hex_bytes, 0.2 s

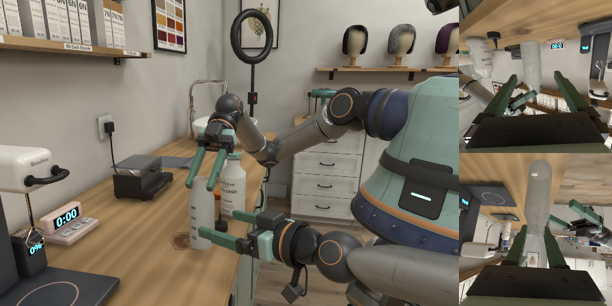R -58 219 552, -25 58 -78, 95 0 -31, 34. L -12 281 501, -71 17 68, -69 0 -72, 80. Camera 411, 0 27 96, 100 -1 0

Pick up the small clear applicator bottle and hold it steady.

800807804800800800A6A800800800800800800000
